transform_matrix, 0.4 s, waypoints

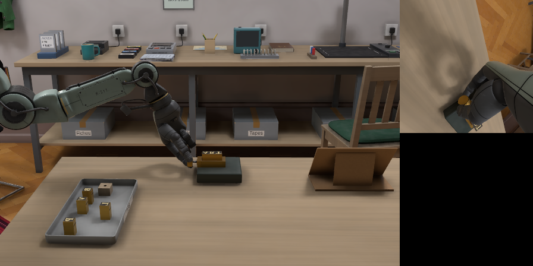R 754 106 44, 58 -56 -59, -1 72 -69, 10, tips 20 35 148, 22 76 150, 8 54 75, -13 51 67. Base. Camera 825 -1101 550, -3 94 -33, 100 3 -1
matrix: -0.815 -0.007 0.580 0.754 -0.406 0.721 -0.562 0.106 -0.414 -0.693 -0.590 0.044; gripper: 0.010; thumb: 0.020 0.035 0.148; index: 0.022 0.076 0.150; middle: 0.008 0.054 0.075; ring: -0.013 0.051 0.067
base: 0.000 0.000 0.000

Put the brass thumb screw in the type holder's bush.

matrix: -0.816 -0.008 0.579 0.759 -0.374 0.770 -0.517 0.105 -0.442 -0.638 -0.631 0.044; gripper: 0.000; thumb: 0.023 0.057 0.142; index: 0.024 0.054 0.142; middle: 0.008 0.053 0.076
